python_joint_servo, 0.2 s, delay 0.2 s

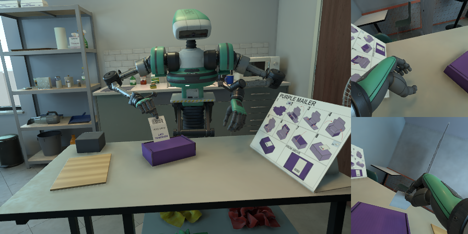R joints 18 73 -39 122 131 11 -53, 499 -165 195, 53 51 -68, 69 22 69, 0, tips 15 42 124, 17 52 125, 6 45 63, -11 43 56, -22 41 51. L joints 24 66 -40 132 32 -61 86, 434 164 124, 7 -42 -90, -96 -28 5, 46, tips 15 -17 124, 21 -78 126, 4 -77 125, -12 -78 121, -27 -79 109. Torso joints 284. Base. Camera 1497 8 456, -96 -8 -25, -7 100 -5
right.servo_j([0.311, 1.280, -0.680, 2.135, 2.278, 0.186, -0.927])
right.gripper.move(0.000)
right.move_thumb(0.015, 0.042, 0.124)
right.move_index(0.017, 0.052, 0.125)
right.move_middle(0.006, 0.045, 0.063)
right.move_ring(-0.011, 0.043, 0.056)
right.move_little(-0.022, 0.041, 0.051)
left.servo_j([0.413, 1.149, -0.694, 2.304, 0.566, -1.060, 1.499])
left.gripper.move(0.046)
left.move_thumb(0.015, -0.017, 0.124)
left.move_index(0.021, -0.078, 0.126)
left.move_middle(0.004, -0.077, 0.125)
left.move_ring(-0.012, -0.078, 0.121)
left.move_little(-0.027, -0.079, 0.109)
torso.move(0.284)
base.move(0.000, 0.000, 0.000)

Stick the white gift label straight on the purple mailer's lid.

right.servo_j([0.529, 1.217, -0.914, 2.136, 2.480, 0.287, -1.143])
right.move_thumb(0.018, 0.051, 0.120)
right.move_index(0.018, 0.041, 0.120)
right.move_ring(-0.011, 0.043, 0.055)
right.move_little(-0.021, 0.041, 0.051)
left.servo_j([0.412, 1.150, -0.694, 2.306, 0.566, -1.060, 1.500])
left.move_thumb(0.014, -0.017, 0.124)
left.move_index(0.021, -0.077, 0.126)
left.move_little(-0.027, -0.080, 0.109)
